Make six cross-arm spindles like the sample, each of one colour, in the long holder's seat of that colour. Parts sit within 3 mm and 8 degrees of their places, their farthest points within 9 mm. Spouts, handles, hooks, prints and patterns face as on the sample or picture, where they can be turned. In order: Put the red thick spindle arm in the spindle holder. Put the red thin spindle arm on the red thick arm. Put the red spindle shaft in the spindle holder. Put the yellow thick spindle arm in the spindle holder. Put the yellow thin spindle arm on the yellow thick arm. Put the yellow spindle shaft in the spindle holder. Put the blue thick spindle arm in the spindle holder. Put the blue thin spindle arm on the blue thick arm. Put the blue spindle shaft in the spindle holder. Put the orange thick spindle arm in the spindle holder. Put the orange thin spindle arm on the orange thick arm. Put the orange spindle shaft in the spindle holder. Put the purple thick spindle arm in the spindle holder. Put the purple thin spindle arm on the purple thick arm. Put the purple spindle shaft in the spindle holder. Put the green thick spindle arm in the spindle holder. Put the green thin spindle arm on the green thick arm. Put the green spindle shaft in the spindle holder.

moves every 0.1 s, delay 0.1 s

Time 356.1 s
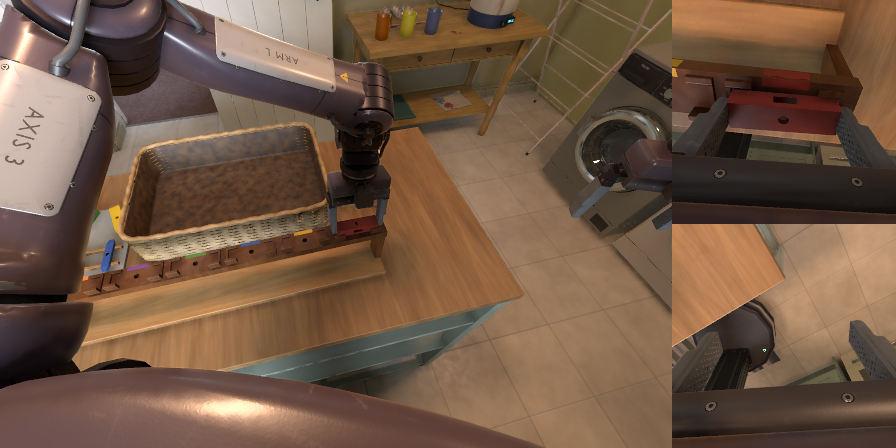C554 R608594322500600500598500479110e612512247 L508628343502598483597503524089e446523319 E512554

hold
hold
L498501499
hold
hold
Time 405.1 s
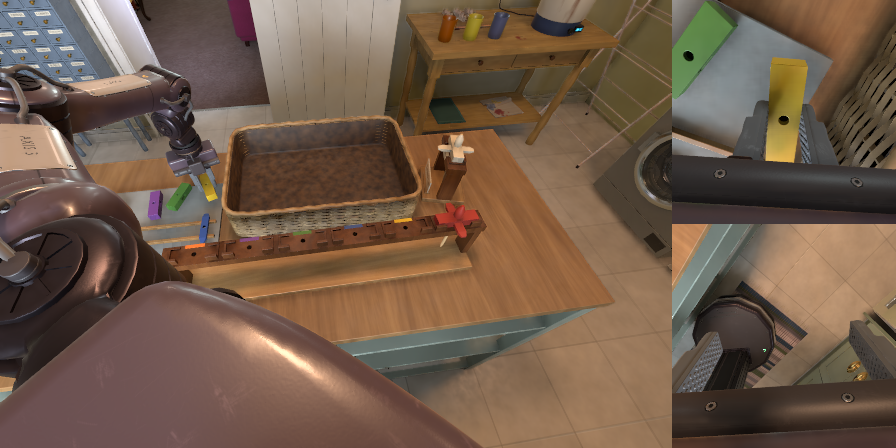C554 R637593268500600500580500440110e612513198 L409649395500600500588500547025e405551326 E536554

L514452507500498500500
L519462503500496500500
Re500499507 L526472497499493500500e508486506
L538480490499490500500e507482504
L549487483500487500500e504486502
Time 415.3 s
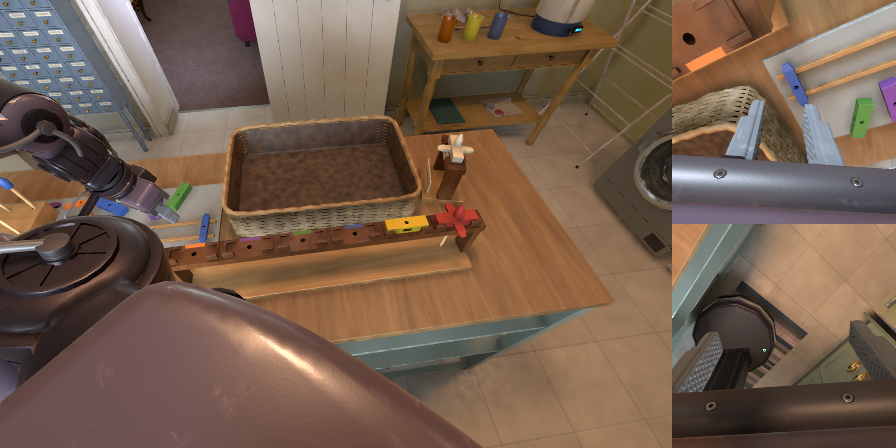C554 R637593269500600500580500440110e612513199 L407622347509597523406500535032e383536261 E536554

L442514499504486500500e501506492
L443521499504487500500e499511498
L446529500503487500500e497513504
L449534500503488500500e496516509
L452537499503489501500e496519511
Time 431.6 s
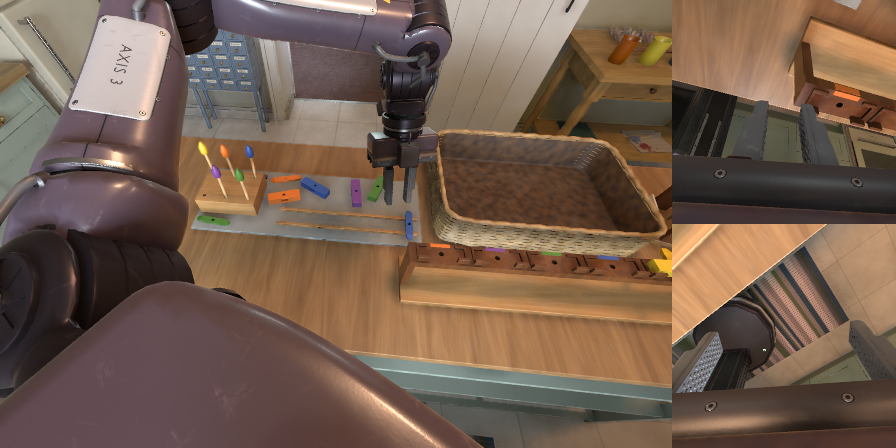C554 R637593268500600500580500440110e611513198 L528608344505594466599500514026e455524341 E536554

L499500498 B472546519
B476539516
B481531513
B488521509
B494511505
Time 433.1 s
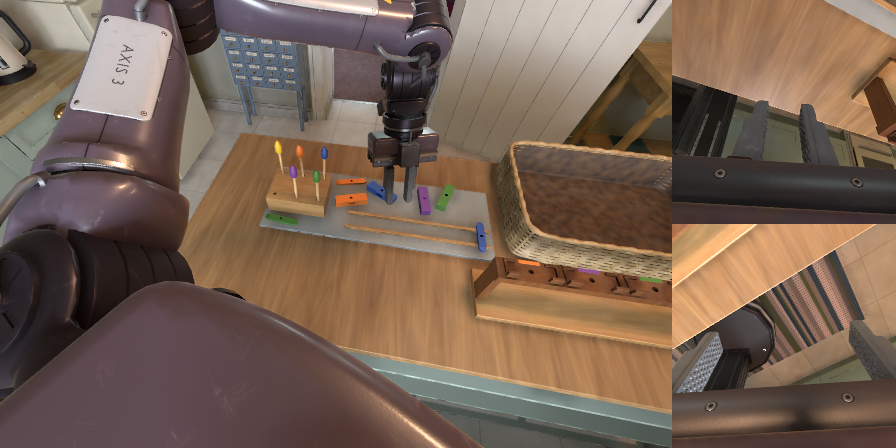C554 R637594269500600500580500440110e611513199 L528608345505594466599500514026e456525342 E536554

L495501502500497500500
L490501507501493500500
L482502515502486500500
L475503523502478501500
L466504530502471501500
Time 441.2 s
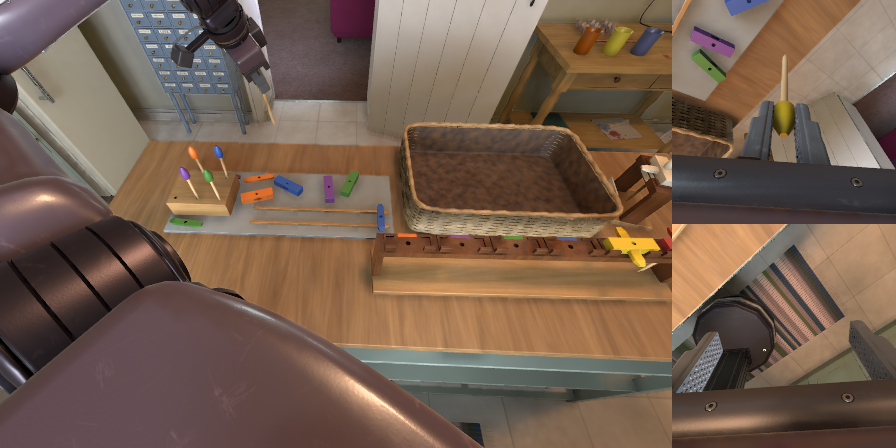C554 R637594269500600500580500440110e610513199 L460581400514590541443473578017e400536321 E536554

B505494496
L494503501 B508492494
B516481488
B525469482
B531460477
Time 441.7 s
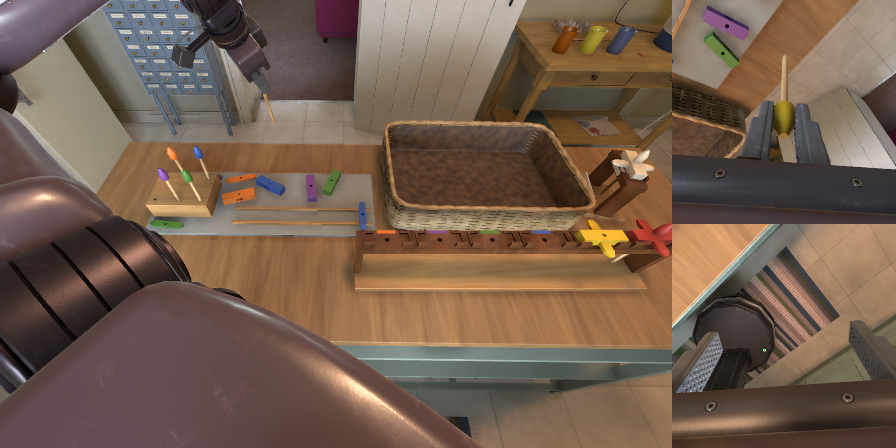C554 R638592269501600500580499440110e615513199 L462581400515590541443474578017e405536321 E536554

B535453473
B536451472
B535453474
B530460477
B524468481
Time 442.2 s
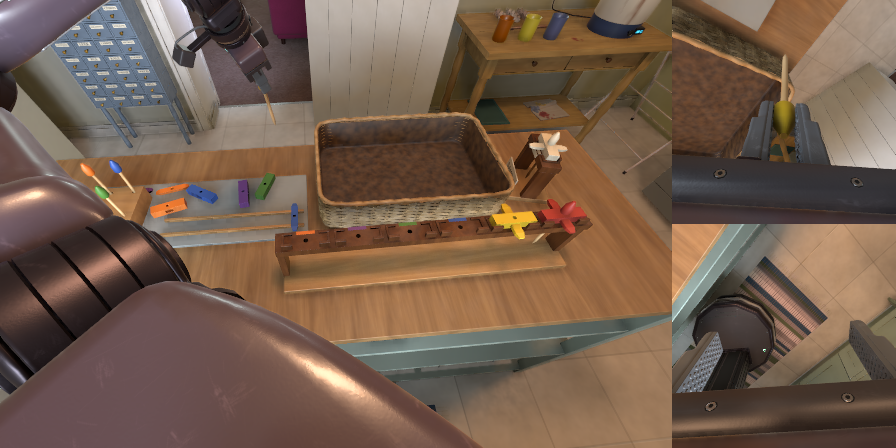C554 R637594269499600500580500440110e610513199 L461581400513590541443473578017e399536321 E536554

B517477486
B510487492
hold
hold
hold
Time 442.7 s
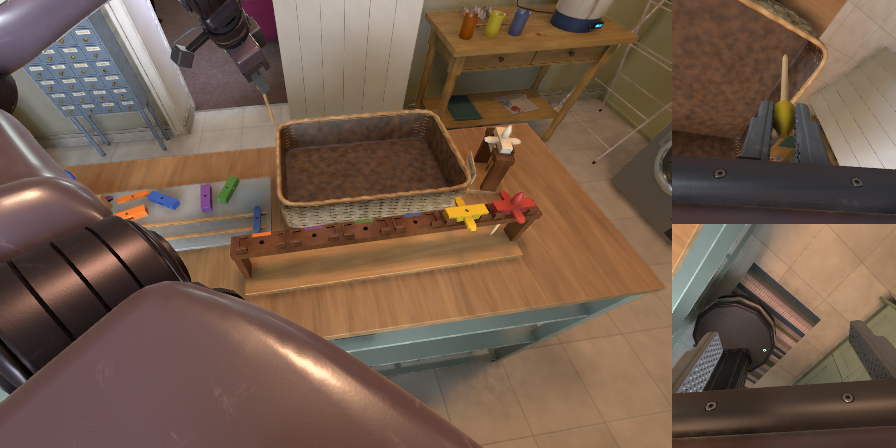C554 R636594269499600500580500440110e610513199 L460580400513590541443473578017e399536321 E536554

hold
hold
hold
hold
hold
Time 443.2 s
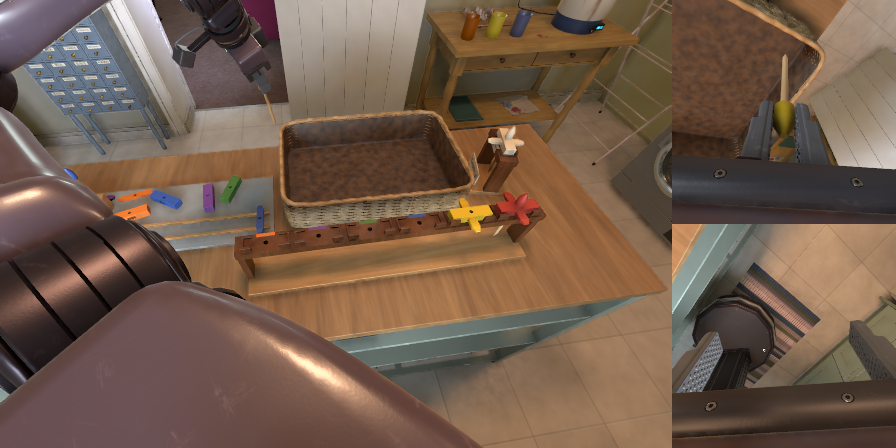C554 R637593269500600500580500440110e612513200 L461581400514590541443474578017e402536321 E536554

hold
hold
L505501496
L513501493499500500500
L525501488498500501500e513483508
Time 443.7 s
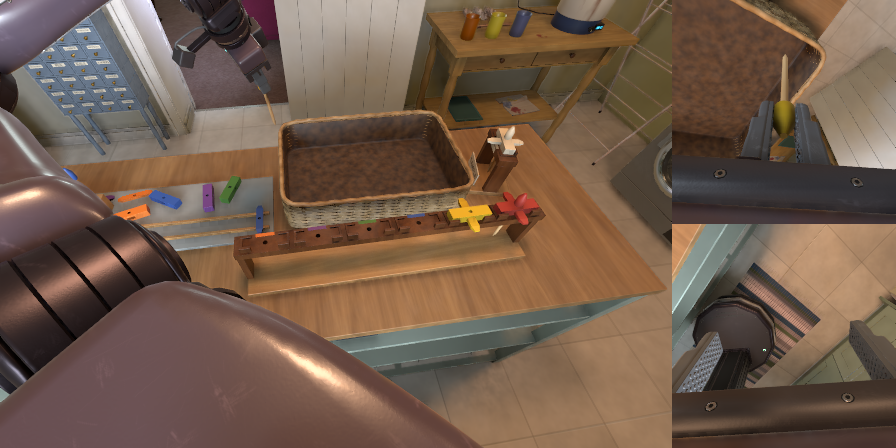C554 R637593269500600500580500440110e612513200 L462581400514590541443474578017e402536321 E536554

L536502483497500501500e519480512
L547504478496500500500e526472513
L554503475495500499500e532467513
L556503474495500500500e538468514
L556504474495500500500e543472514
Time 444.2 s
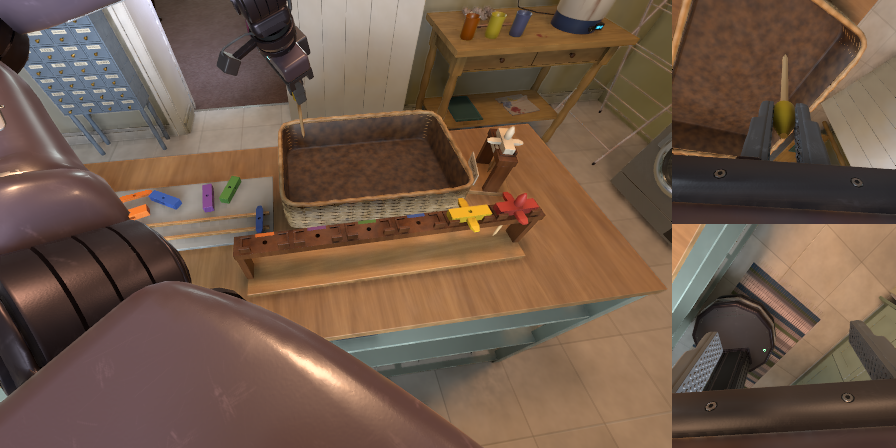C554 R637593269500600500580500440110e611513200 L483582391513593535443478579017e412524327 E536554

L557504474495501500500e546475513
L557503474495500500500e549479511
L557503474495500499500e552484510
L557504474495500499500e552488508
L556503475495500500500e554491505
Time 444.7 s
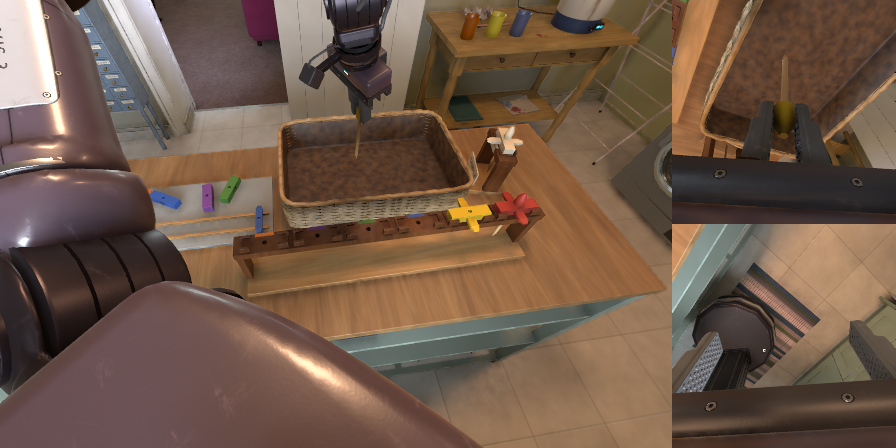C554 R637593269500600500580500440110e611513199 L514584377512596526443485581017e436511333 E536554

L556504475495500500500e556494502
L556505475495500499500e556498499
L556505475495499499500e556502497
L556507475495499499500e557505494
L554508476495500499500
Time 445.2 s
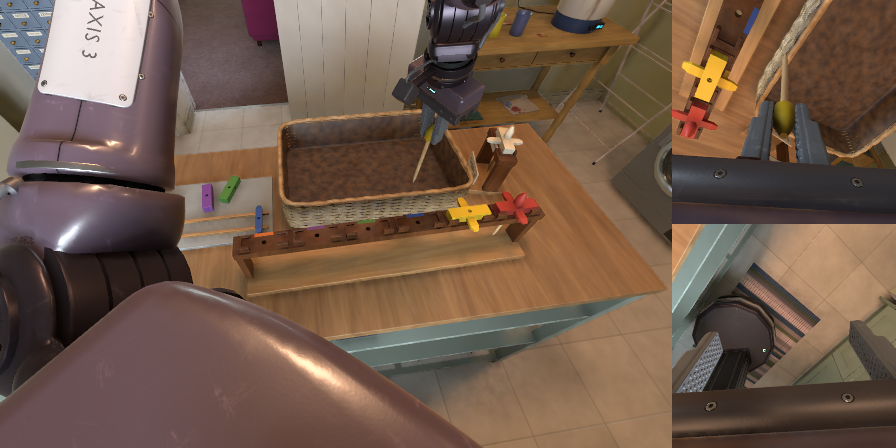C554 R637593269500600500580500440110e611513199 L545586364512598516442493581017e465509333 E536554

L547508479496500500500
L538507482497500500500
L526504487498500499500
L514502493
L504502497499500499500
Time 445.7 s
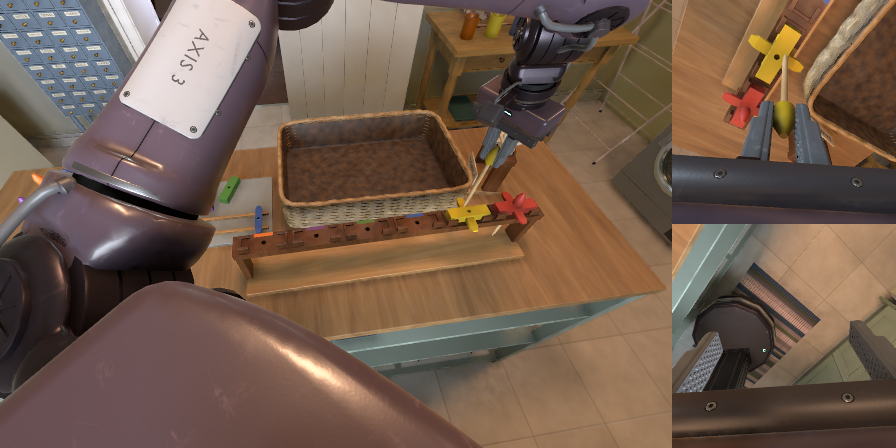C554 R637594269500600500580500440110e610513199 L569590354512599509442499581017e488513328 E536554

hold
hold
L498500500
hold
L499504499501500500500
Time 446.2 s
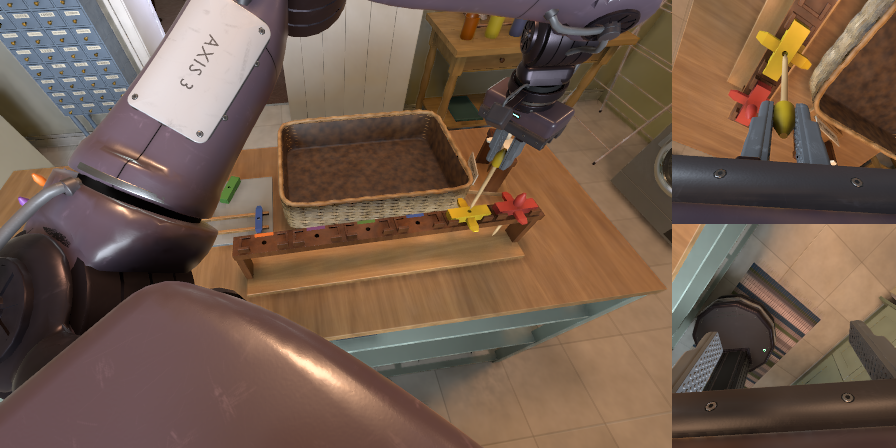C554 R637594269500600500580500440110e611513199 L571590353512599508442500581017e490514327 E536554

L499508499501499499500
L498512499501499499500
L497515500
L498517500
L498519500e505507501
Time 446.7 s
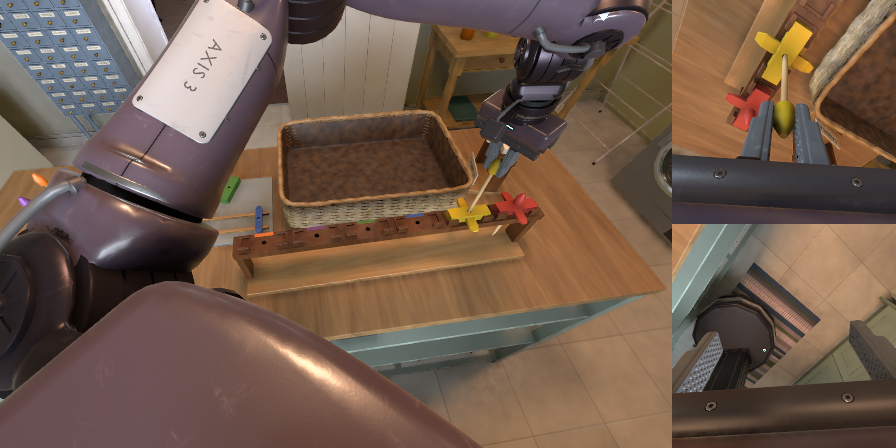C554 R637594269500600500580500440110e611513199 L572595353513599510441500581017e489516329 E536554

L498527500e505510502
L498535500
L498542500
L498545500
L498540500
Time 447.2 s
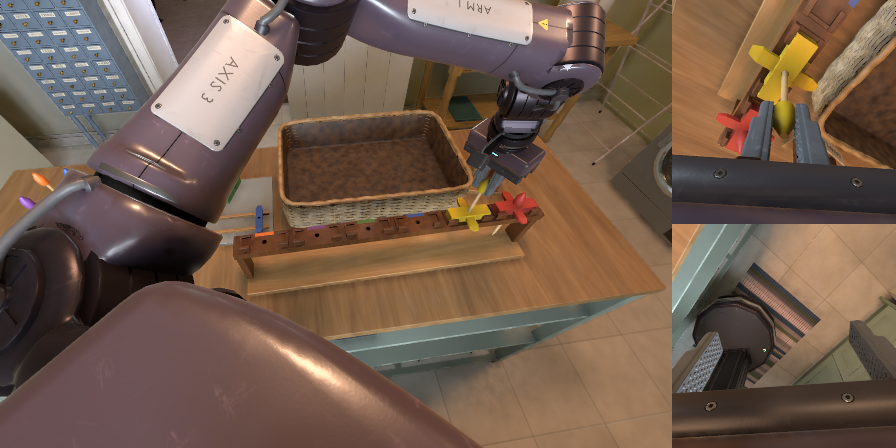C554 R637593269500600500580500440110e611513200 L572610353513599510441499581017e491522332 E536554

L498533500
L498525500
L498519500
L498516500e504505499
L498514500
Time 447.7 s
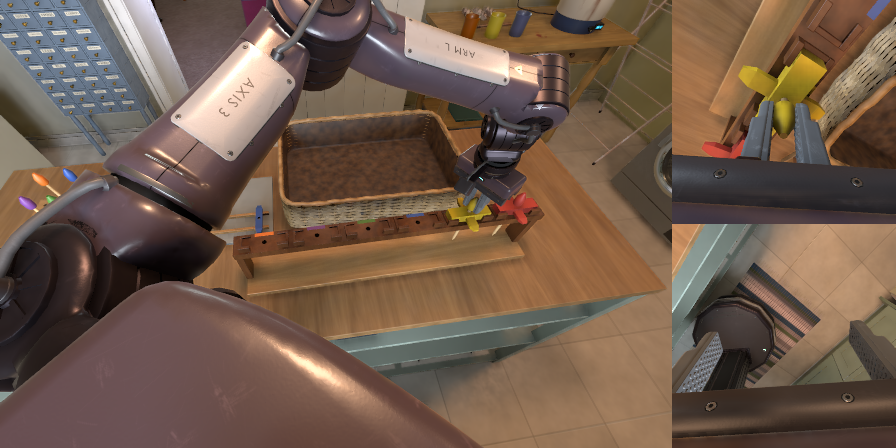C554 R637593269500600500580500440110e611513200 L572622353513599510441500581017e492530334 E536554

hold
L498506500
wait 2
L498504500
L498501500
L498499500
L498497500
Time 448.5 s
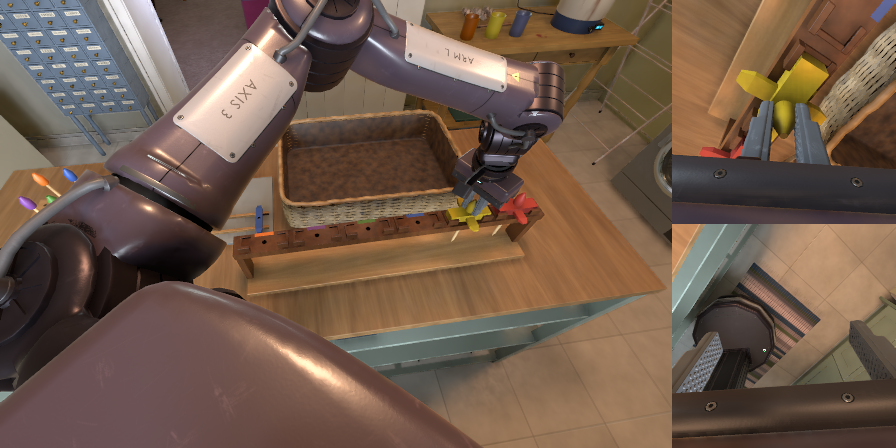C554 R637594269500600500580500440110e611513200 L572624353513599510441500581017e493530334 E536554

hold
L498498499
hold
hold
hold
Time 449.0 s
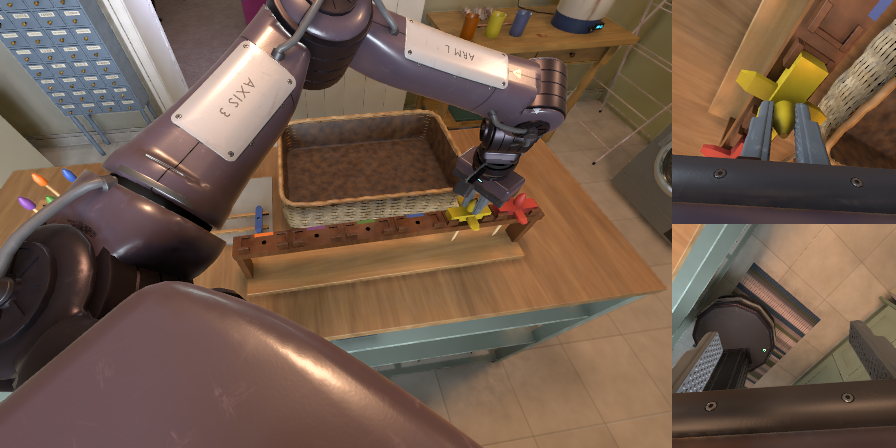C554 R637593269500600500580500440110e611513199 L572623353513599510441500581017e492529333 E536554

hold
L497501500
hold
L497501500
hold
hold
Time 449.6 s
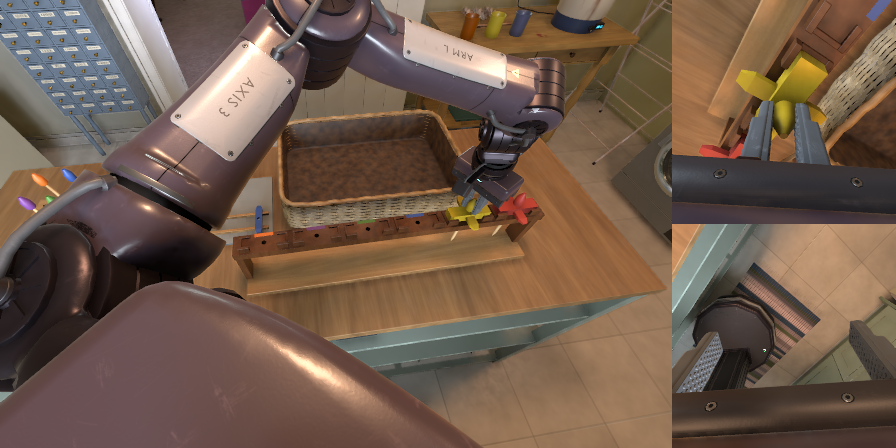C554 R637593269500600500580500440110e611513199 L571623353513599510441500581017e492529333 E536554

L498502500
L498504500500500500514
hold
hold
hold
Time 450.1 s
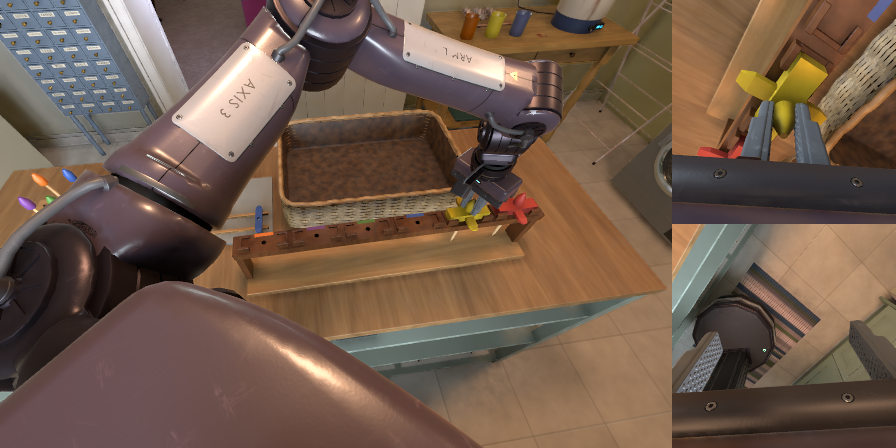C554 R637593269500600500580500440110e611513199 L571624353513599510441500581017e492530334 E536554

hold
hold
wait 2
L499495499
L498488499
L498477500
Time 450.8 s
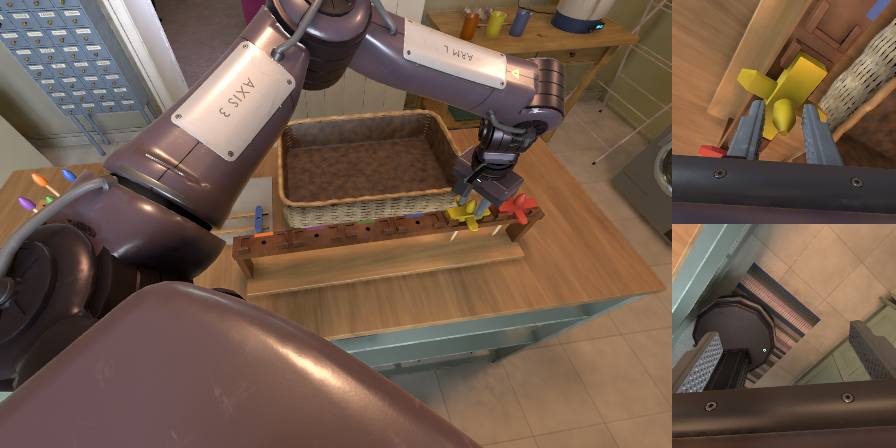C554 R637593269500600500580500440110e611513199 L571622353513599510441500581031e492530333 E536554

L496471500500501500500
L489475501500502500500
L480486505499503501509
L468497510499504502500e478492507
L457505514499506502500e470493510
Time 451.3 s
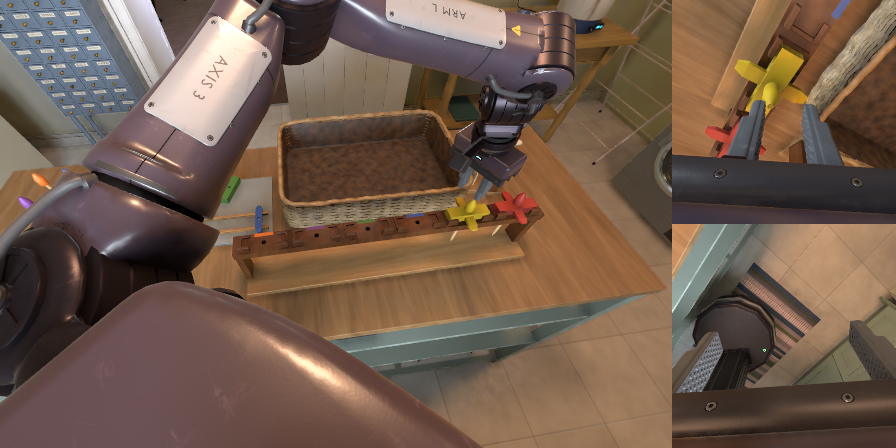C554 R637593269500600500580500440110e611513200 L565611355512599509444499583031e486523334 E536554

L447508516498508502500e462496512
L442509517498509502500e458500512
L440510518498509503500e456508512
L440510518499509503500
L441510517499509503500e458511506
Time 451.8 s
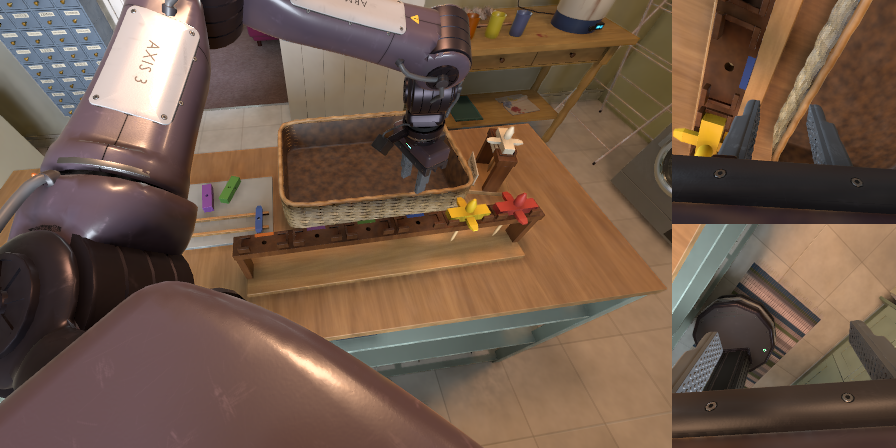C554 R637593269500600500580500440110e611513199 L536615364509599504458500591040e464522340 E536554

L442509518499509503500e460511503
L441510518499509503500e464508500
L441509518499509503500e466506497
L441509518499509504500e468513497
L441510518500509504500e469513495
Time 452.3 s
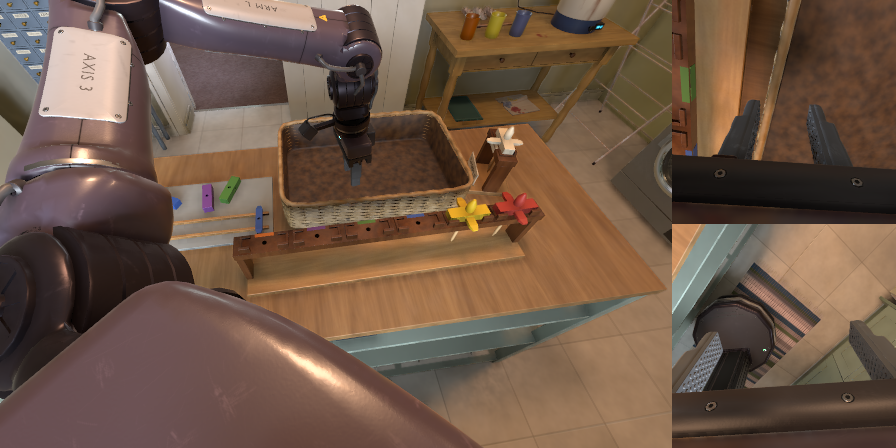C554 R637593269500600500580500440110e611513199 L508620374505600502473500596040e440527341 E536554

L441510518500509503500e472508493
L441509518500509503500e475505492
L442509518500509503500e478510493
L442509518500509503500e481513494
L441509518500509504500
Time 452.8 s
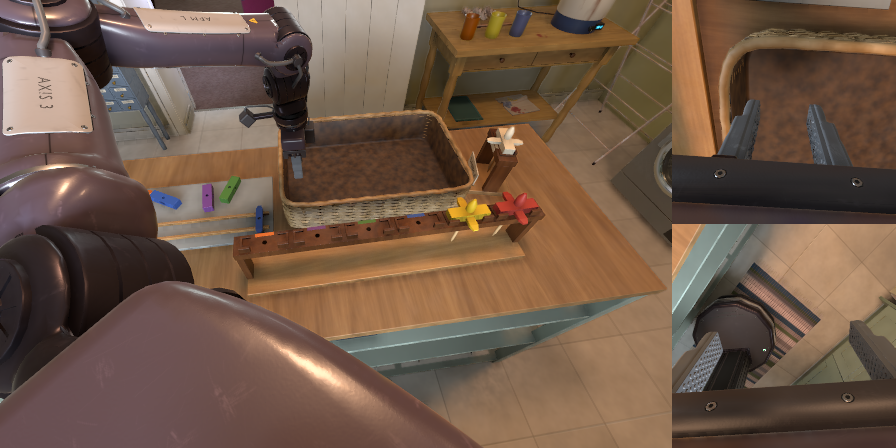C554 R637593269500600500580500440110e611513199 L473625386499600500491500600040e423533337 E536554

L442510518500510504500
L442510518500510503500e488512495
L442510516501509503500e489511495
L441512511501509504500e488513494
L441514507501509504500e486516492
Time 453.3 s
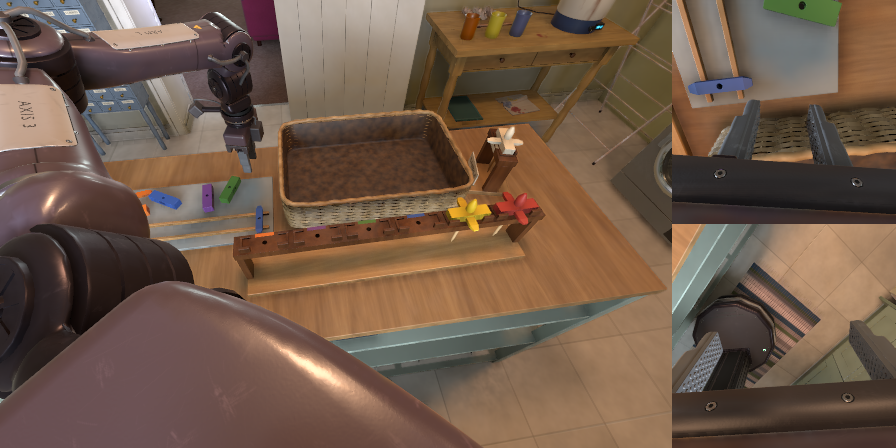C554 R637593269500600500580500440110e611513199 L441631396494600501509500600040e413540332 E536554

L441518500501509503500e484515489
L443520495501509503500e483514488
L444521491501508503500e483513486
L444522488501508503500e484511485
L445523487501508503500e485509485
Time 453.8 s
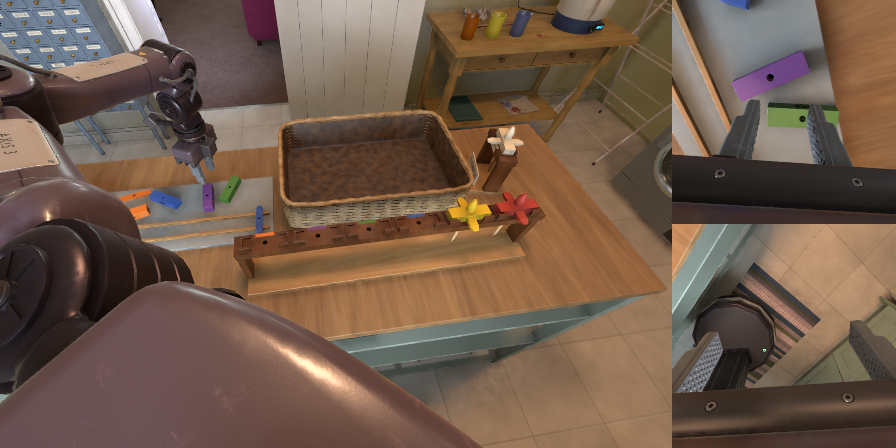C554 R637593269500600500580500440110e612513199 L409641395488599503525500597040e404548325 E536554

L447523488501508503500
L453520489501507502500
L462515491501505502500
L474510493501503502500
L485506495501502501500
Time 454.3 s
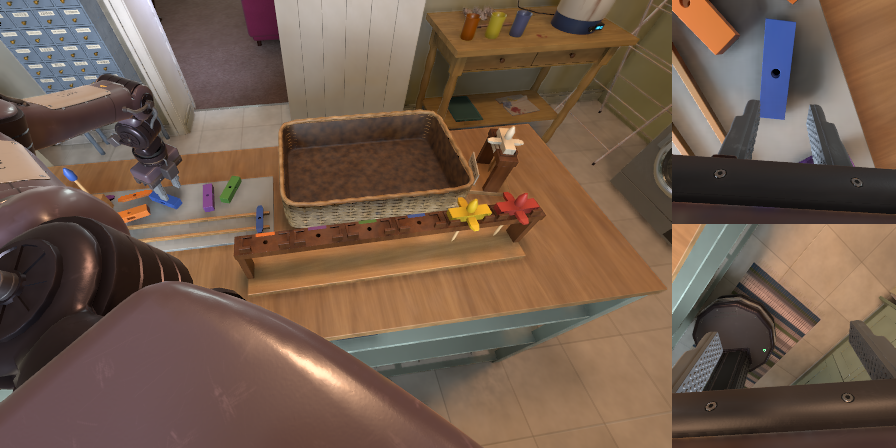C554 R637593269500600500580500440110e612513200 L384652390485599506536500593040e398552318 E536554

L493503497
hold
hold
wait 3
L502499498
L503499498
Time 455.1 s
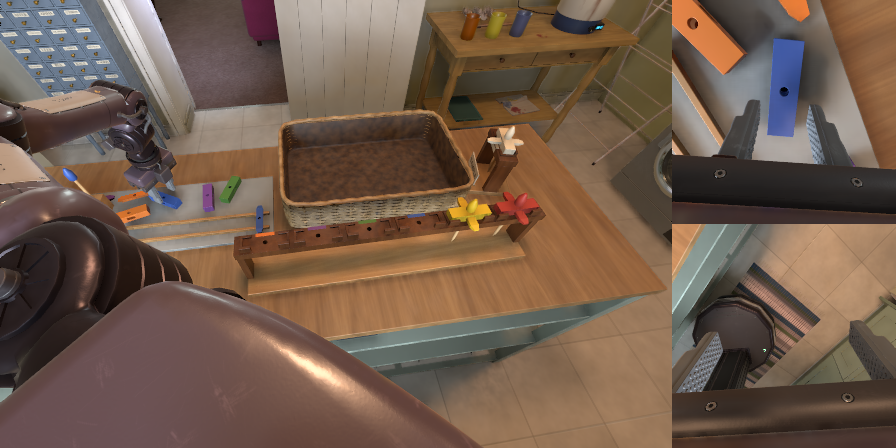C554 R637593269500600500580500440110e612513200 L381653389484599506538500593040e397553318 E536554

hold
hold
L500501498
L500504498
L499507498500501500500
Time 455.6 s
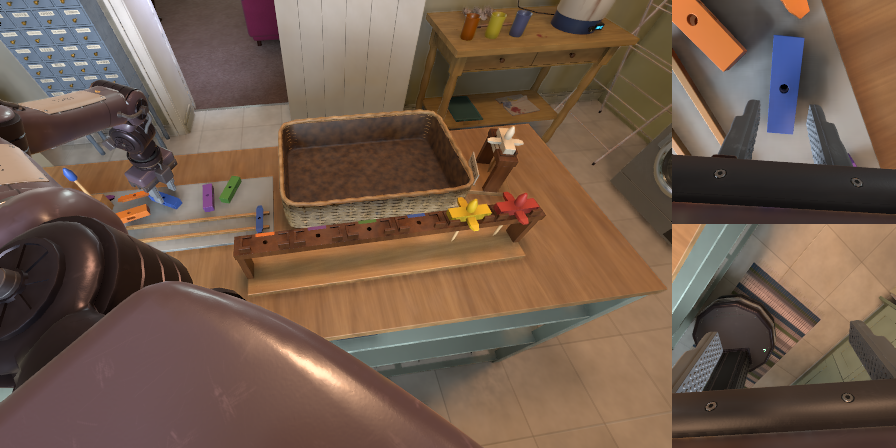C554 R637593269500600500580500440110e612513200 L381653389484599506538500593040e397553317 E536554

L498511499
L498513499
L498512499
L499509500
L499505499
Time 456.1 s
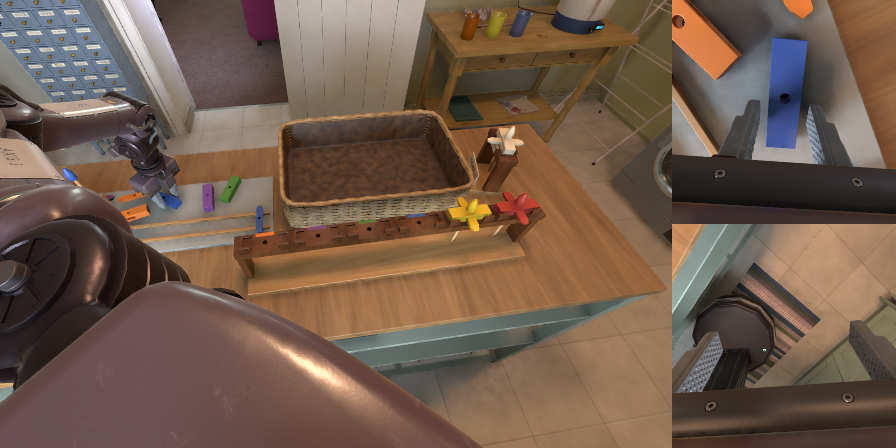C554 R637593269500600500580500440110e612513200 L380659389484599506538500592040e399552320 E536554

hold
L500500498
L500500498500500500460
hold
hold
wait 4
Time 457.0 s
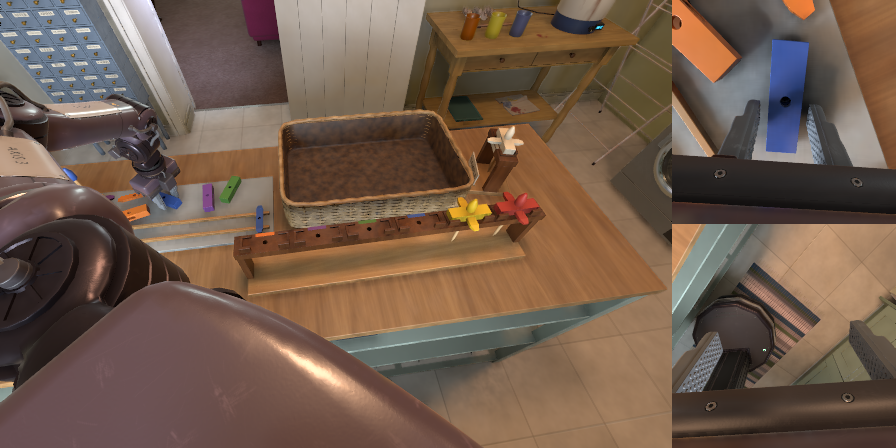C554 R637593269500600500580500440110e612513200 L380660389484599506538500592040e400552321 E536554

hold
hold
hold
hold
hold
L502494498
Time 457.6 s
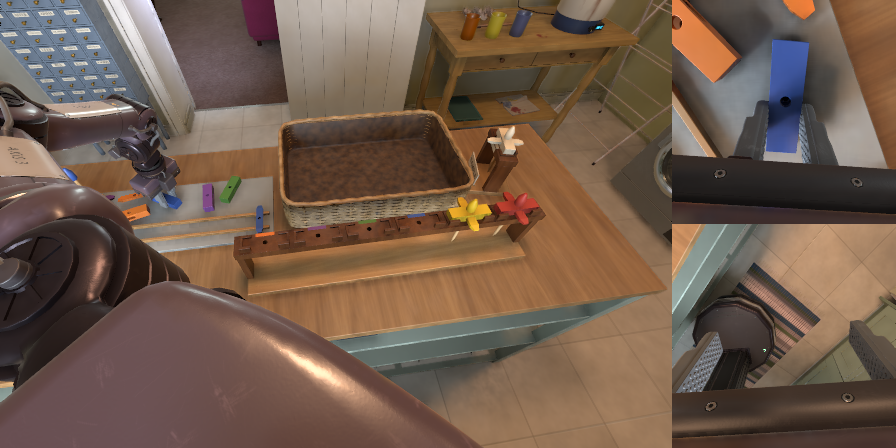C554 R637593269500600500580500440110e612513200 L380660389484599506538500592025e400552321 E536554

L504488498
L512484499500499500500
L521482501500498500500
L535482504500497500500
L546482505500496499500
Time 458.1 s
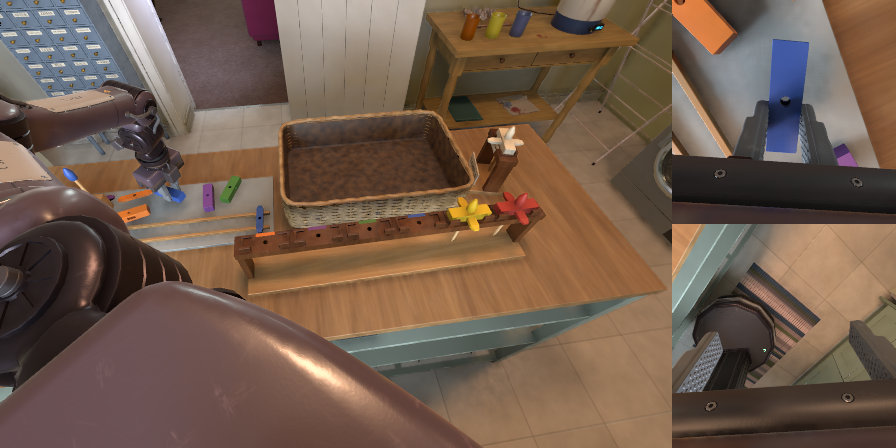C554 R638593269500600500580500440110e612513200 L387653390484599506536500593025e398552318 E536554

L553482507500496499500
L556481507500495500500
L557480507500495500500
L557480507499495499500
L556481507499495499500
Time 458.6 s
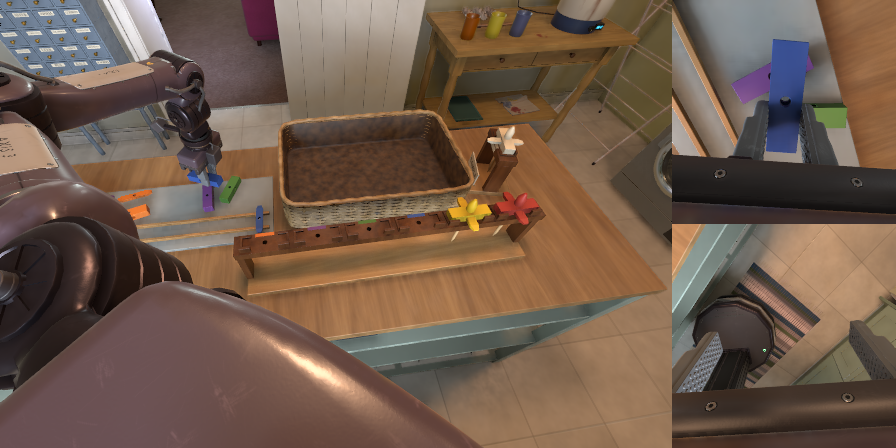C554 R637593269500600500580500440110e612513200 L416642394485599505528500596025e402550324 E536554

L556481507500495499500
L556481507500496499500
L556481507500496500500
L557481507500495500500e542488523
L557481506500495499500e546482521
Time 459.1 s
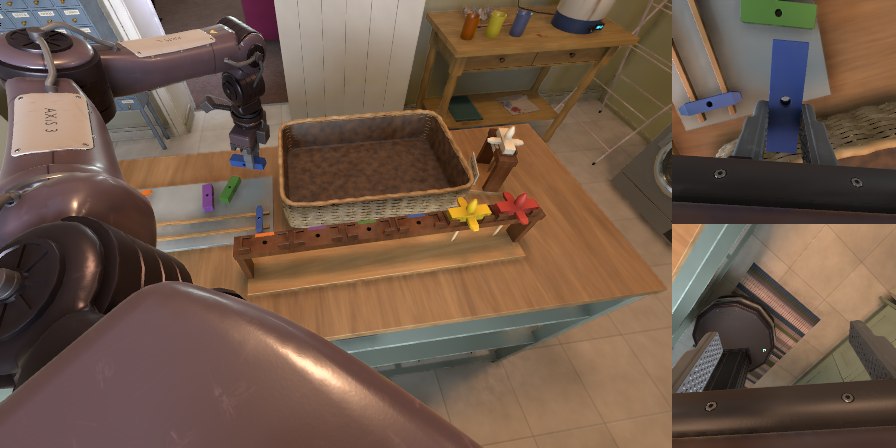C554 R637593269500600500580500440110e612513199 L447631399485599503519500598025e417545336 E536554

L557482502500495499500e545480516
L557484495500495499500e542484512
L557488486500495499500e538485508
L555493477500495499500e532488505
L552497470500495499500e529489503
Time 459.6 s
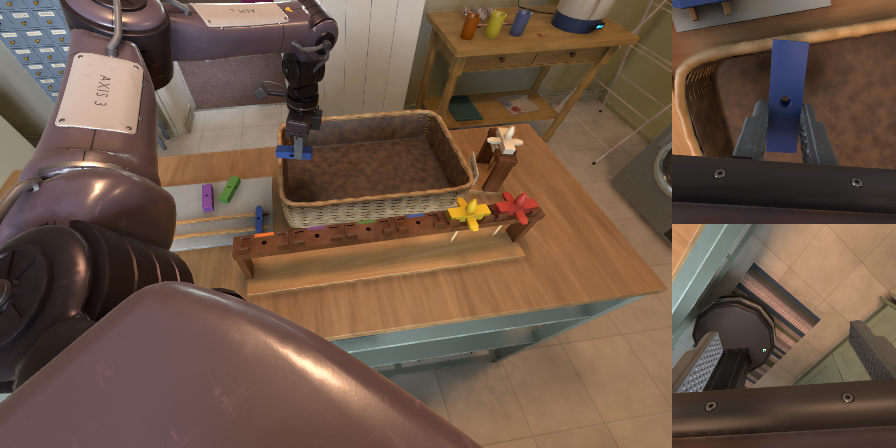C554 R637593269500600500580500440110e611513199 L476624398486599501511500599025e438536343 E536554

L549500466500495499500e529492503
L549500464500495500500e530491501
L549500463500495499500e532493501
L549500463500495499500e534493499
L548501464500495499500e538492497
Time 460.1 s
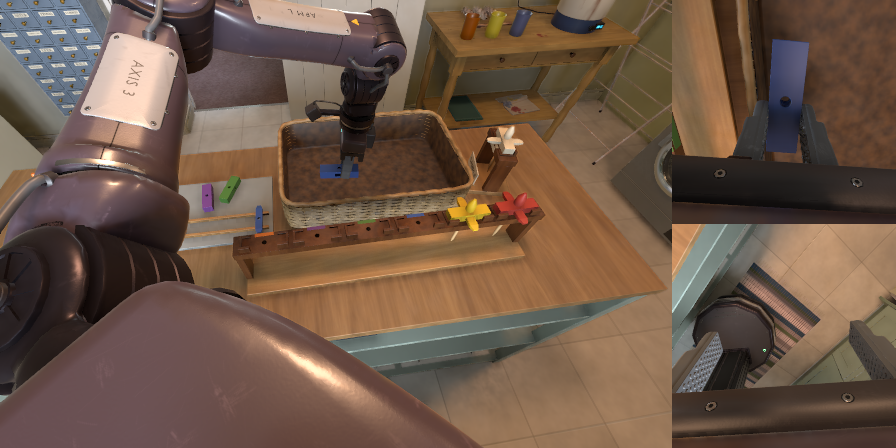C554 R637593269500600500580500440110e611513199 L506623378487599500500500600025e452531344 E536554

L548500464500494499500e539496496
L548500464500494499500e540499495
L548501464499495499500e543496491
L547501466500495499500e544497488
L541501469500496499500
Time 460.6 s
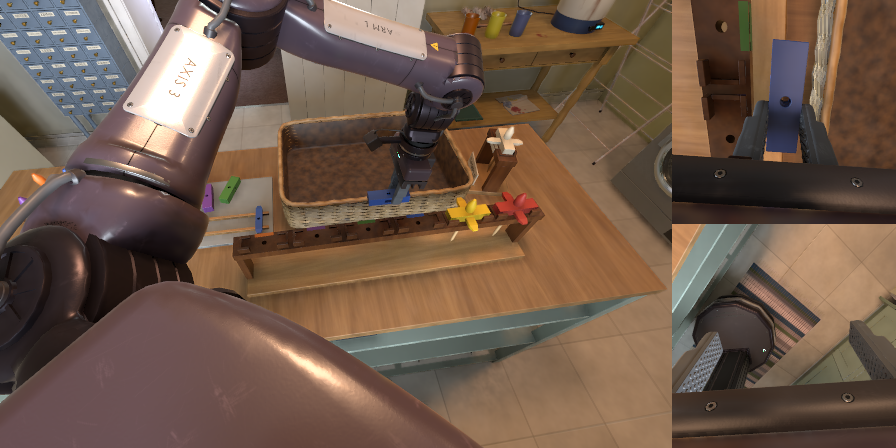C554 R637593269500600500580500440110e611513199 L533623359488599499490500600025e472528341 E536554

L532500474500497499500
L521500483500498499500
L512501490e516500493
L505501495500499500500e511497494
hold
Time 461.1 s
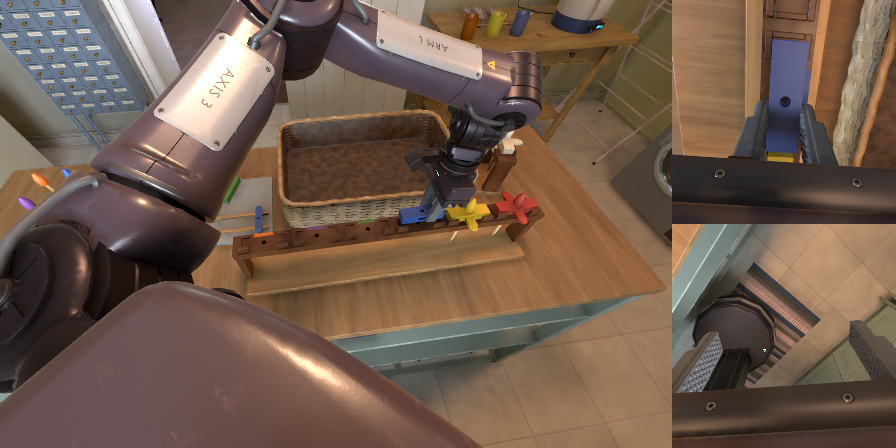C554 R637593269500600500580500440110e611513199 L547623349489599499486500599025e485528337 E536554

hold
hold
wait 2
L496501501
hold
hold
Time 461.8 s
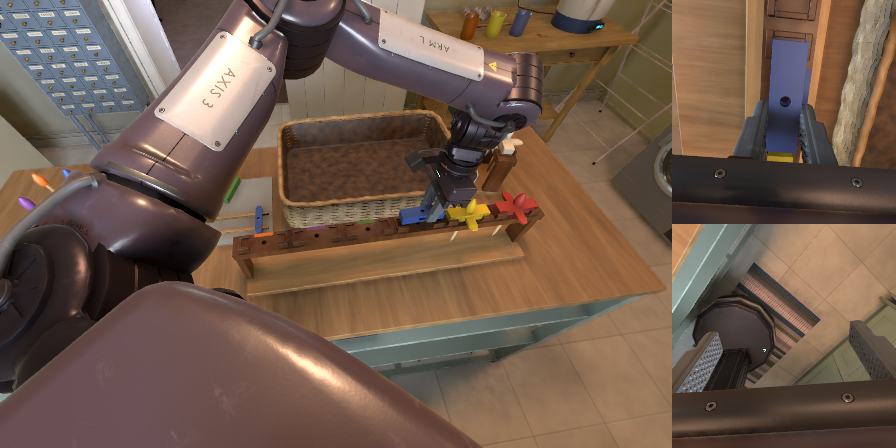C554 R637594269500600500580500440110e611513199 L547623349488599499485500599025e486528336 E536554

hold
L499503499
L499505500
L499507500500500499500
L499507499
L498506498
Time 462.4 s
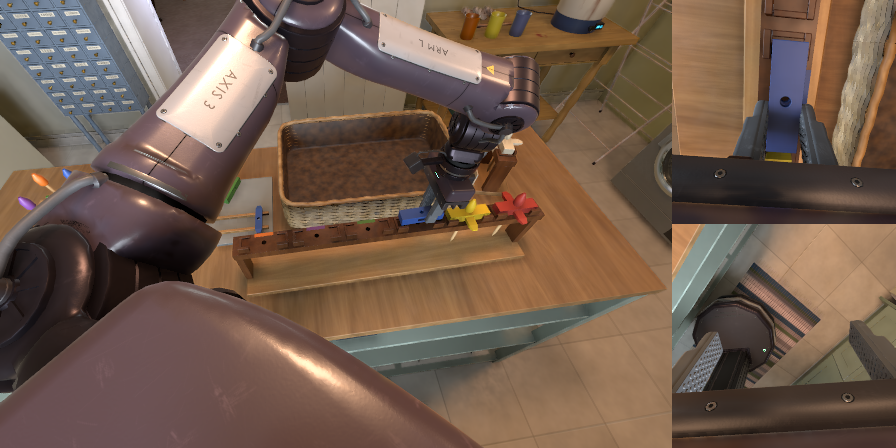C554 R637594269500600500580500440110e611513199 L547625349489599499485500599025e486529337 E536554

L498504497
L499503498
L499503499
L497503499
L496503499
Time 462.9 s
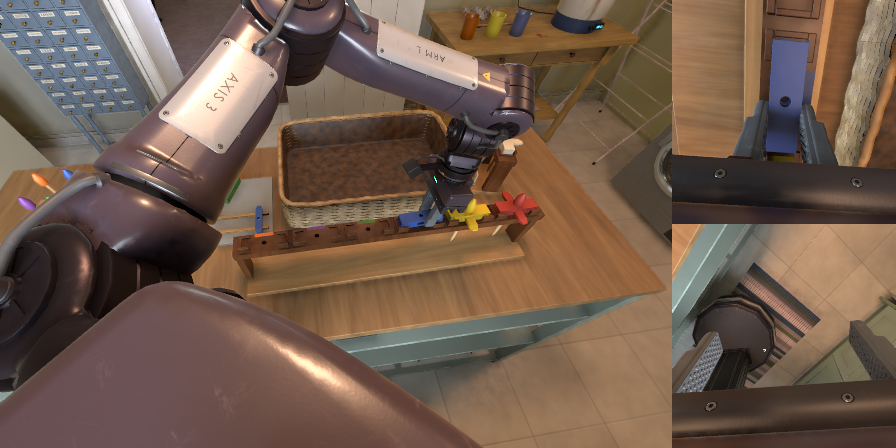C554 R637593269500600500580500440110e611513199 L547627349489599499485500599025e486530337 E536554

L497503499499500502500
L498503499499500504500
L498503499500500504500
L498503499500500503500
hold
